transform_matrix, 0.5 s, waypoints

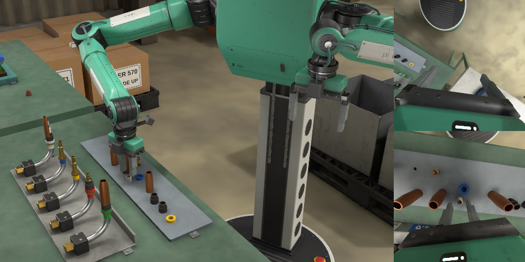R 488 -278 40, 0 0 -100, 13 99 0, 33. L 426 281 331, 0 0 -100, 0 100 0, 110. Base. Camera 1501 606 884, -75 -47 -47, -52 85 -1
right matrix: -0.991 0.131 0.004 0.488 0.131 0.991 -0.002 -0.278 -0.005 -0.001 -1.000 0.040; gripper: 0.033
left matrix: -1.000 -0.001 -0.002 0.426 -0.001 1.000 0.001 0.281 0.002 0.001 -1.000 0.331; gripper: 0.110
base: 0.000 0.000 0.000

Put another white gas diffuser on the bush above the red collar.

right matrix: -0.991 0.131 -0.001 0.489 0.131 0.991 0.006 -0.277 0.001 0.006 -1.000 0.015
left matrix: -1.000 -0.001 -0.002 0.426 -0.001 1.000 0.001 0.282 0.002 0.001 -1.000 0.331
